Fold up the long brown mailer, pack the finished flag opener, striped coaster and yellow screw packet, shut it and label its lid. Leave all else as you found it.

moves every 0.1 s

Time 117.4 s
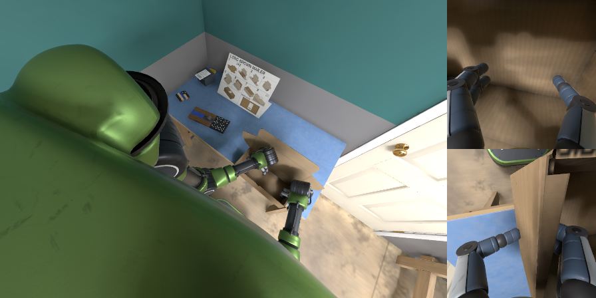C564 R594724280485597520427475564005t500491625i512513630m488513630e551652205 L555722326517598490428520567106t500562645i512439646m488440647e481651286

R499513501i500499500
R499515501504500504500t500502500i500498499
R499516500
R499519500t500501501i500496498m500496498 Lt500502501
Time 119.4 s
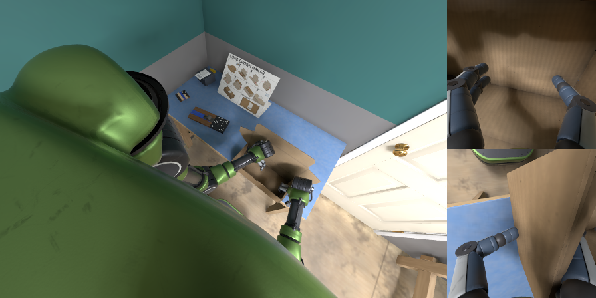C564 R591725290478594526428467561005t500488628i512511630m488511630e553652210 L552722336519597488427522565105t500561645i512439646m488440647e481651287

R490498541502498502500 L486506540498500498500
R490499541 L486506539499499498500t500505499
R490499539 L486506538
R491499536501499501500 L487506534t500505500
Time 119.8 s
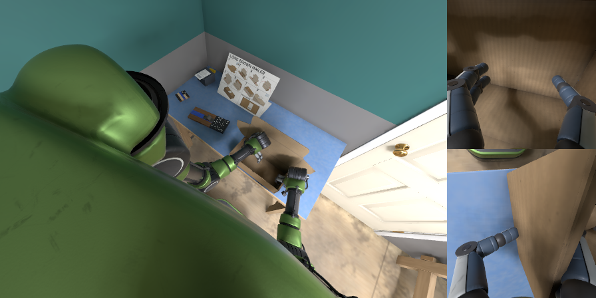C564 R588725303478594526428466560006t500488628i512511630m488511630e556652219 L548722348519598488426522564105t500561645i512439646m488440647e483650291

R492498530 L488505529t500505500
R493499523500499500500t500506497i500497499m500497499 L491505522
R495500514t500501500i500499500m500499500 L493506514498500498500t500506499
Rt500499500i500501500m500501500
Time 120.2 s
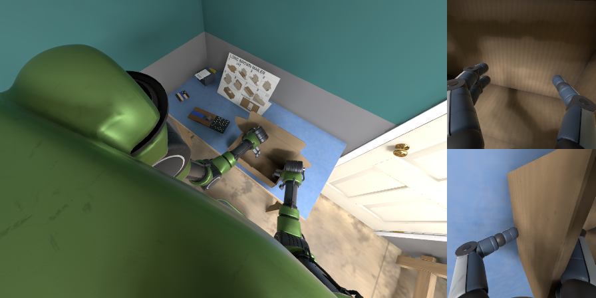C564 R587725310478594525427467560007t500487629i512511631m488511631e558650226 L546722354518598488426522564105t500561646i512439646m488440647e484650294

Rt500498499i500502499m500502499
R499499500501500501500t500497499i500504499m500504499
Rt500495500i500506500m500506500
Rt500488501i500513500m500513500
